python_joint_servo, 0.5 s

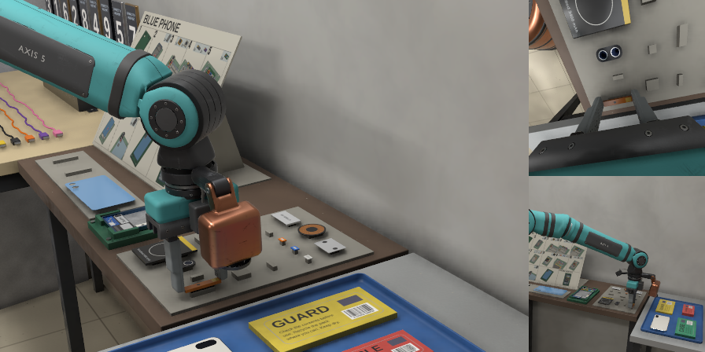R joints 65 11 100 0 68 40, 350 -630 29, 0 0 -100, 96 -27 0, 50. Camera -235 -1386 504, 64 68 -34, 71 -70 -6
arm.servo_j([1.141, 0.200, 1.743, 0.002, 1.193, 0.700])
arm.gripper.move(0.050)

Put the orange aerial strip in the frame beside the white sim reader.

arm.servo_j([1.043, 0.116, 1.809, 0.001, 1.212, 0.799])
arm.gripper.move(0.048)
